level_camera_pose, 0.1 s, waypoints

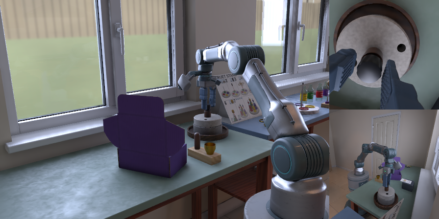R 190 365 1504, 0 100 0, -78 0 -62, 39. Base. Camera 516, -1 24 97, 100 3 0
R548591626500600500422500438039 B500500500

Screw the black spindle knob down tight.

R549591625500600500443500418040
